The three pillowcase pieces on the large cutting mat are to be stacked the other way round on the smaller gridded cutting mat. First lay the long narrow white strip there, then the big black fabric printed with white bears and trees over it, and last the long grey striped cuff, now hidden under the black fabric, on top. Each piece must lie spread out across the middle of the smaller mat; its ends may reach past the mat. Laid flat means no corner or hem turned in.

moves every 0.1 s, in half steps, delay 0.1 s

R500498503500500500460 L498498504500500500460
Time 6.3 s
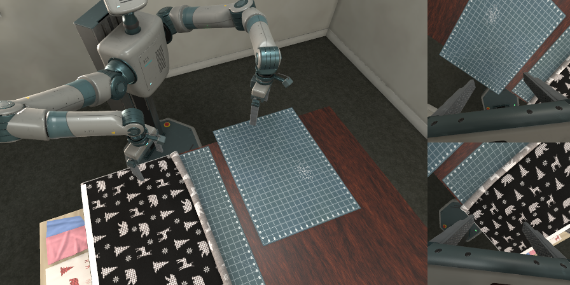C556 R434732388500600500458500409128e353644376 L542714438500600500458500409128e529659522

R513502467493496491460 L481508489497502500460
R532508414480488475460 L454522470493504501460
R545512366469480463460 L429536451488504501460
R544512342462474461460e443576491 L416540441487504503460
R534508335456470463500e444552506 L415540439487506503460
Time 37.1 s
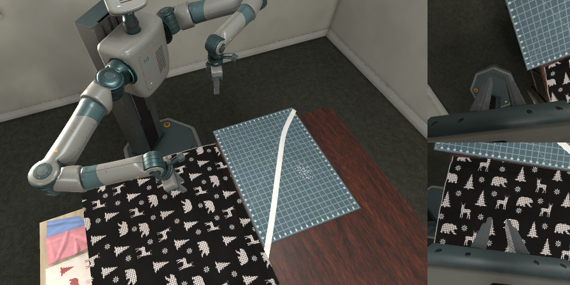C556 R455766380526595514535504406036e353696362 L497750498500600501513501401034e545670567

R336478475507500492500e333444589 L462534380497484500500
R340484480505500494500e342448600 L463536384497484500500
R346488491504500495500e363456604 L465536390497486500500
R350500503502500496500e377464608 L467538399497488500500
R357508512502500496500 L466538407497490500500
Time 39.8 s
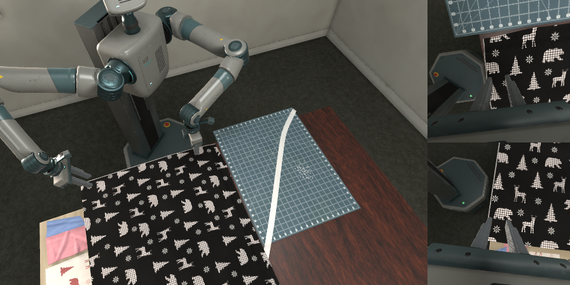C556 R354778394535593514534502406036e292661437 L473779434499600500534500406034e522691501

hold
hold
R500514500e509494475 L500512503
R500528500e515488461 L500528503
R501538502e521486446 L500540503
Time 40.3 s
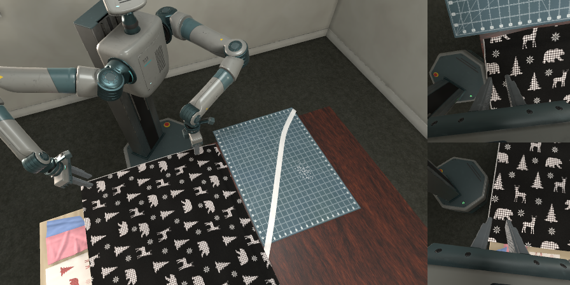C556 R355780394535593514534502406036e293660434 L473781435499600500535500406034e522692501

R500540503e521490446 L500542503
R498540504e516502452 L498540504
R498538504e509514463 L498538504
R498526501e503516478 L497526502
R498512501e501510489
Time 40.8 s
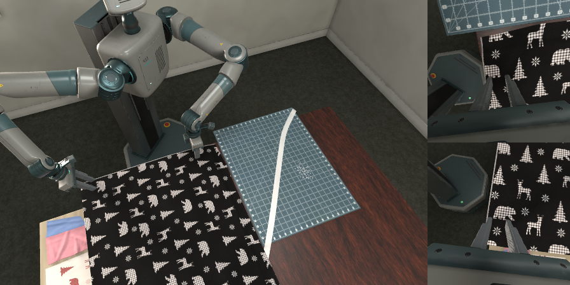C556 R355789394535593514534502406035e296660425 L473790435499600500534500406034e521698500

Re501504494 L500502503
hold
hold
R500502503500500500490 L500502503500500500490
R500502503500500500490 L500502503500500500490
R500502503500500500490 L500502503500500500490
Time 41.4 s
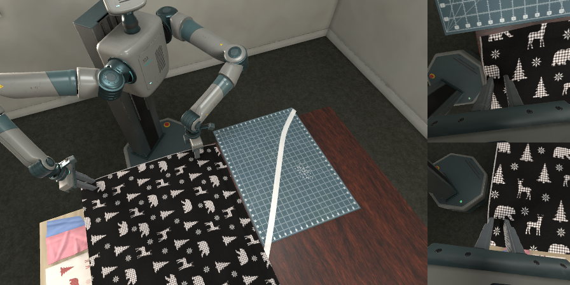C556 R355789394535593513534501406026e296661425 L473790435500600500534500406024e521698500

R500502503500500500490 L500502503502500499490
R500502503500500500492 L500502503502500499490
R500502503502500499492 L500502503500500500490
L500502503500500500493
L500502503500500500493
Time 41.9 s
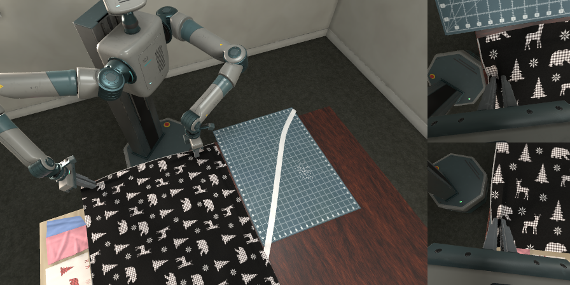C556 R355789394535592514534501406007e295661426 L473790435500600500534500406005e521698500

R500502503501500502495 L500502503500500500495
hold
hold
hold
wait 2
R508468491504498495500 L504464489490500497500
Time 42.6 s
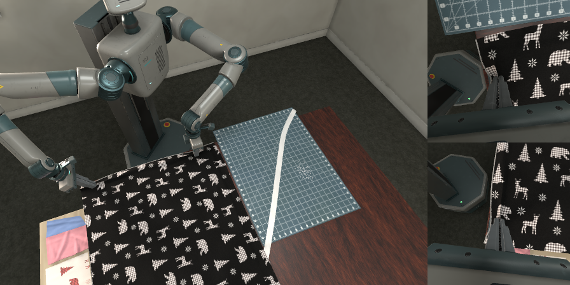C556 R355789393535593514534501406002e296661425 L473790435500600500534500406002e521698500

R517434479508498491500 L508428478478500494500
R525404470512498486500 L511394469468500492500
R527394469513500485500 L513386467465500491500e519426528
R529394465513500485500 L513384465467500493500e512424526
R529394462512498483500e505494496 L515384461467500493500
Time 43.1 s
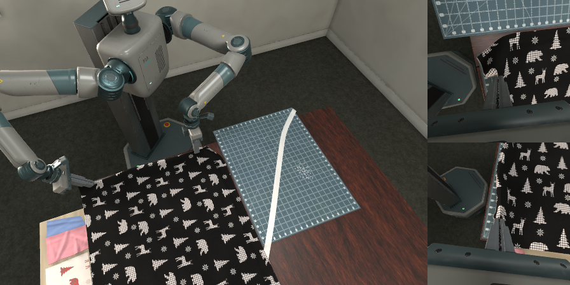C556 R359772387542588521535506406002e295659429 L475771428505598480534479408002e525685506

R532396457514498482500 L516380455465502494500
R534394453512500480500 L520376451464502495500
R537396446511500479500 L524372443461502495500
R540396441512500476500 L527368436459500496500
R542398434512500476500e504540454 L529362430456500499500e512462531
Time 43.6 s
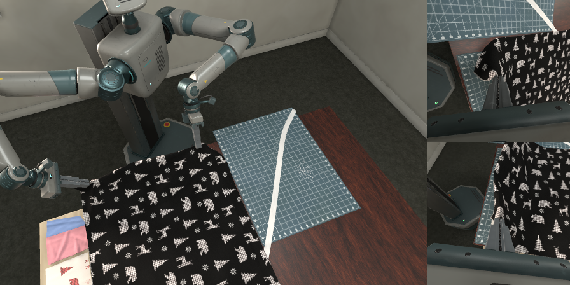C556 R367750376554579529537509407002e296660426 L480744417508588454532454417002e528673513

R545398427512500473500e498572448 L533356421456502502500e512468531
R547398423512500473500e496602442 L537352418454502503500e511474530
R548398422511502471500e501622433 L538350415453504501500e509488521
R549398419511502471500e517606424 L539348414453502501500e507492515
R549398419511502471500e531588415 L538348415451502502500e503498508
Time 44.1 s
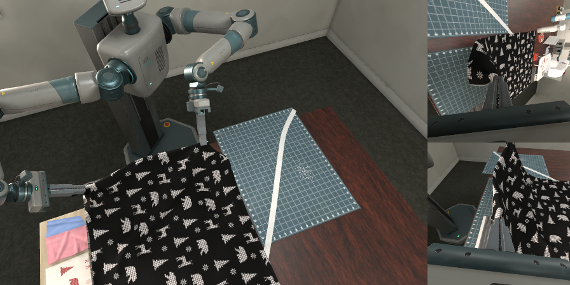C556 R377728359568565535538510408002e296679413 L488713398507569428531430436002e530667519

R549398419511500471500e544568410 L541348415451502502500e501500502
R549396419511500471500 L540348418451504502500e499506496
R549396419511502471500 L540346418451504502500e495508486
R547396420512502470500e567528413 L541346420451502502500e490512477
R550400428514502472500e571532415 L544350423452502500500e486510473
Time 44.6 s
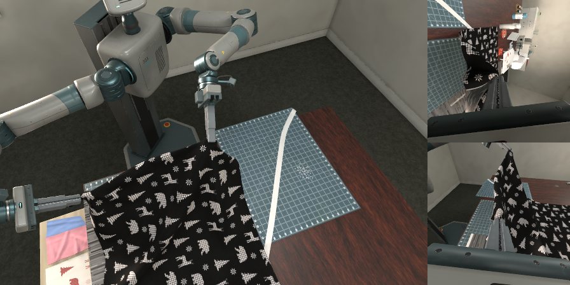C556 R387707341580546539539510409002e307688395 L497680379504540409532413463002e529667518

R553404438513502475500e570524423 L548360428455500497500
R562414459515502481500e562516437 L559374439460500491500
R571422483519502485500e554520448 L570388450466498486500
R581434510523500490500e542522462 L586408464473496478500
R583444529524500494500e527518476 L590428473478494474500
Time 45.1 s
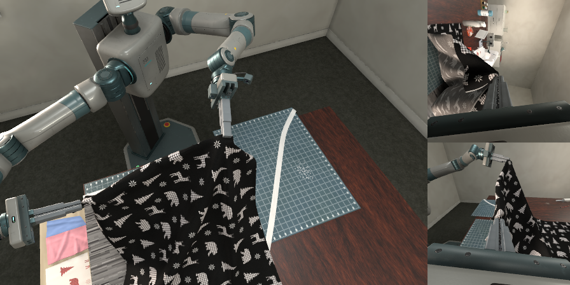C556 R401689332585530543540516410002e320693382 L511654366505514401525404488002e526666513

R560464529519500498500e518514484 L567454486485494481500
R530480519e509508493
hold
hold
hold
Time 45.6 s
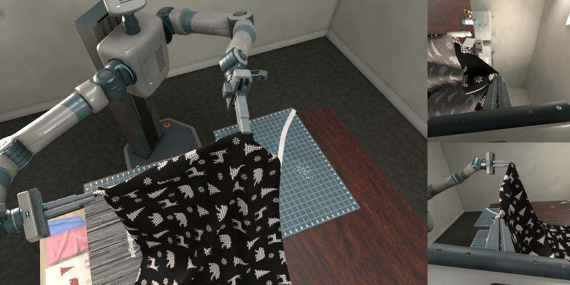C556 R409685336585525545540523411002e321695380 L519648363509507401517402494002e525665512

hold
hold
hold
R499496506 L499498506
hold
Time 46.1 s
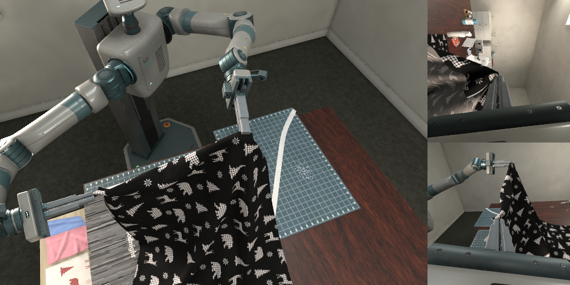C556 R409685336585525545540523411002e321695380 L519648363509507401517402494002e525665512

hold
hold
hold
hold
hold
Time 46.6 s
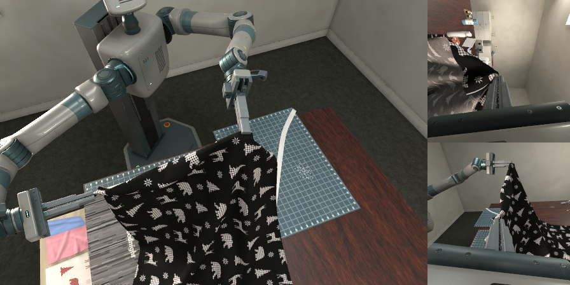C556 R409684336585525545540523411002e321695380 L519648363509507401517402494002e525666512

hold
hold
hold
hold
hold
hold
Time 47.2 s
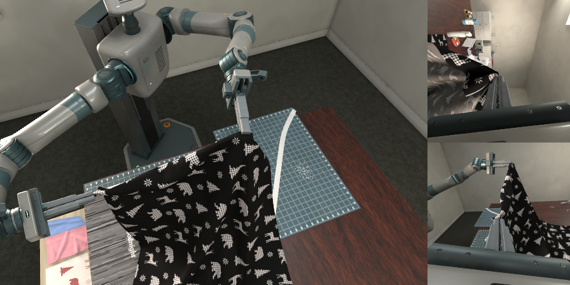C556 R409684336585525545540523411002e321695380 L519648363509507401517402494002e525666512

hold
hold
hold
hold
hold
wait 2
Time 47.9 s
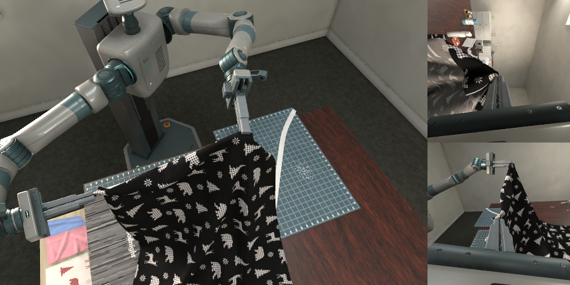C556 R409684336585525545540523411002e321695380 L519648363509507401517402494002e525666512

hold
hold
hold
R538490536512498503500e504508495 L542488502498494484500
R577482570523498507500e505514496 L588482503497490470500
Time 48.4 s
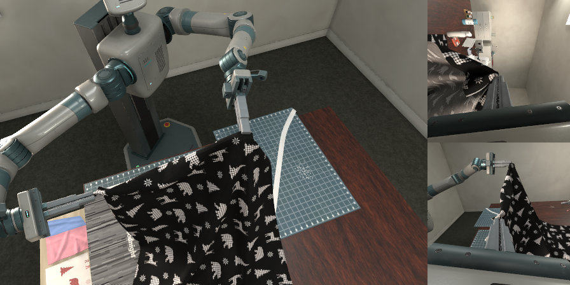C556 R410684337585525546540525412002e321695380 L521648363510507401515401495002e525665512

R610476599533496510500 L625480504495486458500
R619474610534498511500 L639482509497484457500
R619476618534498514500 L637488513500482454500e490480497
R618478619531500514500 L632492517503482455500
R613480620525502516500 L625500524507482457500
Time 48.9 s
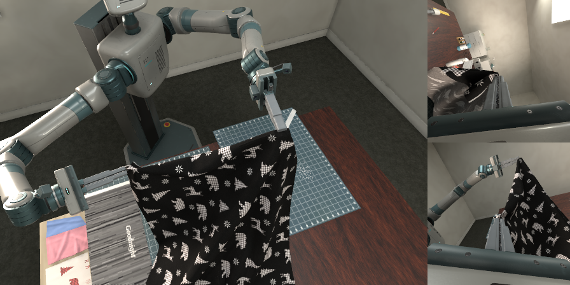C556 R438679362582521553537551422002e323695379 L552646365523501403480402495002e525661514

R613480620519504515500 L623508531509482460500
R613480623515506516500 L618516538511480461500
R611480624509508515500 L613524544512480463500
R610482625505510516500 L608530551516480465500e507504509
R608482626501512517500 L603536554517480467500e509500511
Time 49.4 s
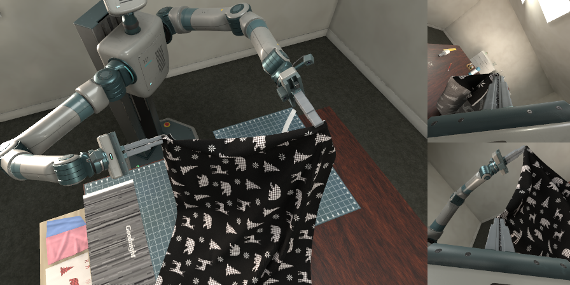C556 R460677385581527552527561426002e330692374 L575650372535501406457411483002e526660516

R607482627498512517500 L600536557520478467500e510504513
R604482627496512518500 L598540558520478467500
R605482626496512518500 L602540560521478468500
R607482625498512517500 L602542560519480470500
R605486626499512516500e703484449 L599542562519480470500
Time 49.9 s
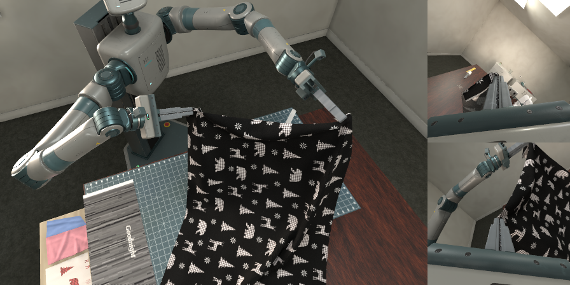C556 R483674412580540544511562423002e361691360 L597659383549504413441428463002e529662520

R601496624499510516500 L594544566518482471500
R597510625501508514500 L590548570516482475500
R593524623501506514500 L586554575516486478500
R588540619504504512500 L583562580515488483500
R583554620506504511500e657486523 L576566585513490485500e530540542
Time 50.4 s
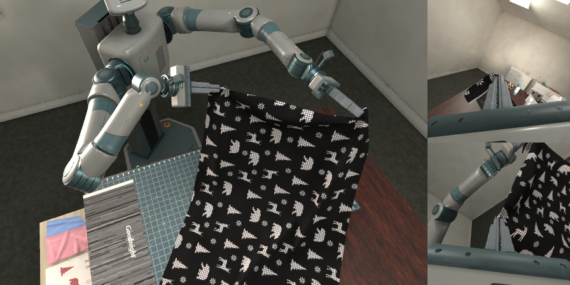C556 R505677438578549540499563423002e403684357 L618670398560505420435446447002e535670526

R579570618507502509500 L573574590511492491500e532546551
R576580618509500508500 L568578594509494493500e531546557
R574590615509498508500 L567582600509496495500e531548562
R574594615512496509500 L566584598510496497500e527550558
R573596613512496509500 L564586599510496497500e525550554
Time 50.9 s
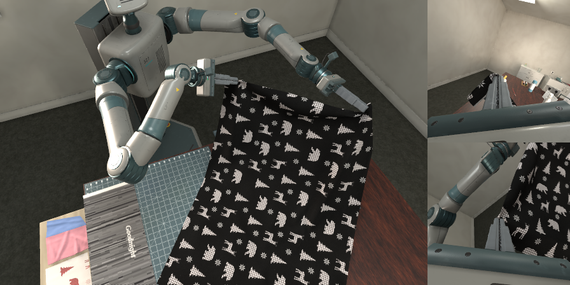C556 R524697466573552544495568427002e434688365 L635689420564509424435454439002e543680541

R570600613512496509500 L562588596510496497500
R565606607509496508500 L559594596510496497500
R560610603509496508500 L555600594510496500500
R555616597510494510500 L551608592511494501500
R550622590510494510500 L546612588511494501500
